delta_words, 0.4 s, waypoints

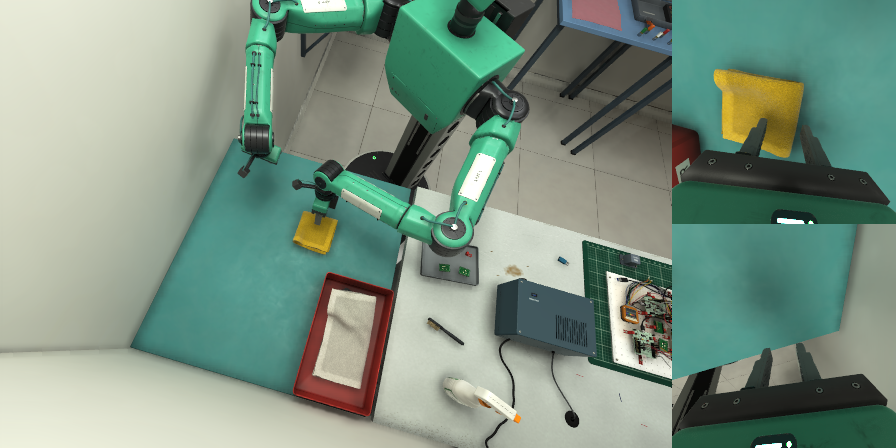R -156 876 576, -6 94 35, -95 -17 27, 36. L 38 971 414, -7 98 -20, 28 21 94, 49. Base. Camera 1020, 9 93 37, 100 -10 0

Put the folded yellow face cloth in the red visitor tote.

R right 0 L down 31 near 1 ccw 1 B500500500
